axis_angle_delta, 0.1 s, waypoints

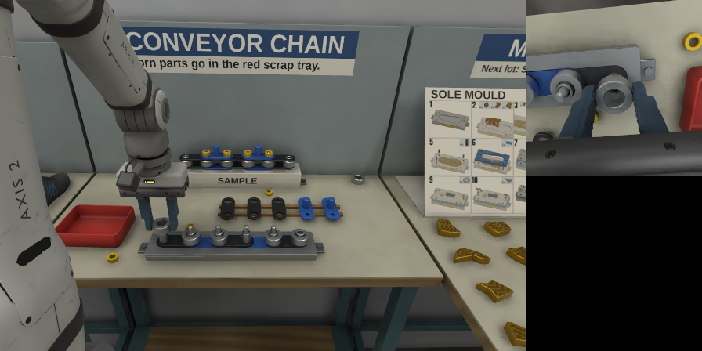R 421 4 65, 0 0 -100, -2 100 0, 35. Camera -73 -183 457, 87 -1 -50, 0 -100 2

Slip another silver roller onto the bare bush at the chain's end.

position: -0.1 0.0 -2.1; rotation: -0.07 -1.00 0.06 0.5; gripper: 3.2
